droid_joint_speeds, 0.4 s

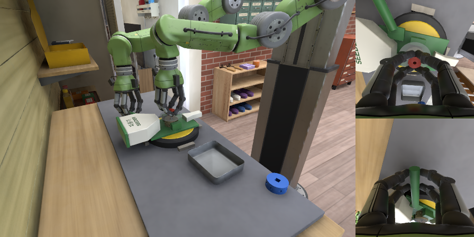R joints 8 37 21 26 162 95 -64, 662 -234 67, 9 18 -98, -90 -42 -16, 16, tips 18 -16 146, 18 16 146, -18 17 146, -18 -16 146. L joints -30 40 4 54 139 120 172, 567 -84 108, 0 0 -100, -100 -4 0, 0, tips 19 7 146, 18 -7 146, -18 -9 146, -18 7 146. Torso joints 816. Base. Camera 893 444 411, -49 -73 -48, -82 57 -3

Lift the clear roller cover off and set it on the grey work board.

[0.00, 0.00, 0.00, 0.00, 0.00, 0.00, 0.00, 0.99, 0.000, 0.000, 0.000, 0.000, 0.000, 0.000, 0.000, 0.000, 0.000, 0.000, 0.000, 0.000, 0.02, -0.05, 0.13, 0.08, -0.14, 0.24, -0.22, 1.00, 0.000, 0.000, 0.000, 0.000, 0.000, 0.000, 0.000, 0.000, 0.000, 0.000, 0.000, 0.000, 0.000, 0.000, 0.000, 0.000]
